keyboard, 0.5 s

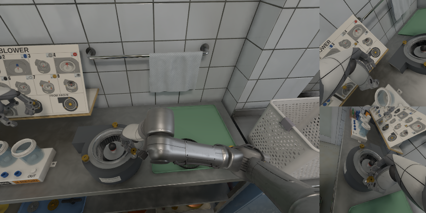R -99 522 308, 1 100 0, -87 1 49, 16, tips 16 33 134, 26 66 136, 7 65 135, -11 46 60. L -476 384 352, 0 100 0, -25 0 -97, 40, tips 14 -22 134, 25 -79 135, 7 -79 135, -11 -43 71. Base. Camera 662, 0 69 73, 100 0 0

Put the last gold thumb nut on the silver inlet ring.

R> a3 s1 q1 x15
